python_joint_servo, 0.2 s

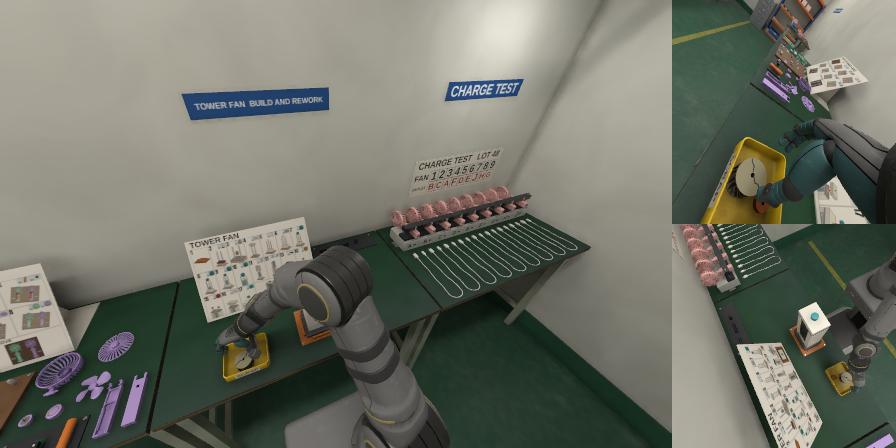R joints -18 30 13 116 72 18 -108, 400 287 99, 0 0 -100, 35 94 0, 56, tips 13 4 105, 21 74 105, 6 73 105. Torso joints 569. Base. Camera 21 128 776, 75 -29 -60, -36 -93 0
arm.servo_j([-0.322, 0.523, 0.227, 2.022, 1.261, 0.311, -1.889])
arm.gripper.move(0.056)
arm.move_thumb(0.013, 0.004, 0.105)
arm.move_index(0.021, 0.074, 0.105)
arm.move_middle(0.006, 0.073, 0.105)
torso.move(0.569)
base.move(0.000, 0.000, 0.000)

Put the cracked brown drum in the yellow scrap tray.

arm.servo_j([-0.420, 0.390, 0.118, 2.022, 1.049, 0.405, -1.608])
arm.gripper.move(0.057)
arm.move_thumb(0.012, 0.005, 0.105)
